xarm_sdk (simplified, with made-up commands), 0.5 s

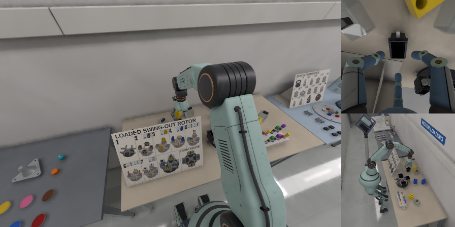R 507 -15 107, -19 -4 -98, -30 -95 9, 68, tips 0 -42 147, 36 21 146, -36 21 147. Base. Camera 51 188 683, 66 -18 -73, -27 -96 0
arm.set_servo_cartesian([506.8, -15.2, 106.7, 174.7, 9.6, -18.1])
arm.set_gripper_position(404)
arm.move_thumb(0.0, -42.0, 146.7)
arm.move_index(36.1, 20.7, 146.4)
arm.move_middle(-36.0, 20.8, 146.6)
base.move(0.0, 0.0, 0.0)

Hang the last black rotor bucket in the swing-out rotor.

arm.set_servo_cartesian([507.1, -15.0, 91.0, 174.8, 9.5, -18.7])
arm.move_index(36.4, 20.8, 146.4)
arm.move_middle(-36.1, 20.8, 146.5)
base.move(-0.1, 0.0, 0.0)
